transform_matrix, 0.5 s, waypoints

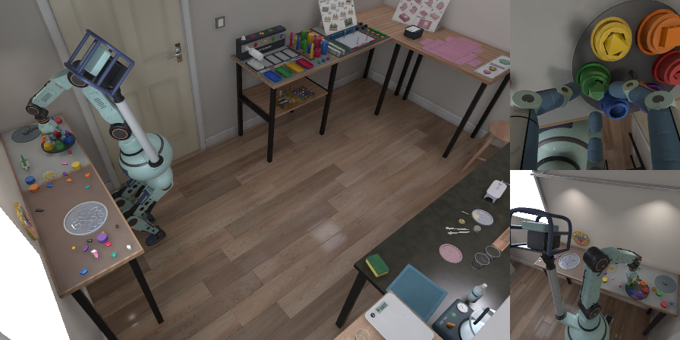R 293 -200 76, -6 -7 -100, -65 -75 9, 38, tips 0 -27 146, 24 14 147, -24 14 146. Base. Camera 294 1712 1411, -42 -56 -71, -80 59 1
matrix: 0.754 -0.654 -0.062 0.293 -0.656 -0.751 -0.072 -0.200 0.001 0.095 -0.995 0.076; gripper: 0.038; thumb: 0.000 -0.027 0.146; index: 0.024 0.014 0.147; middle: -0.024 0.014 0.146
base: 0.000 0.000 0.000

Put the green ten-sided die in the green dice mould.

matrix: 0.754 -0.657 0.001 0.283 -0.657 -0.754 0.000 -0.176 0.000 -0.001 -1.000 0.073; gripper: 0.040; thumb: 0.000 -0.028 0.146; index: 0.025 0.015 0.147; middle: -0.024 0.014 0.147
base: 0.000 -0.001 0.000
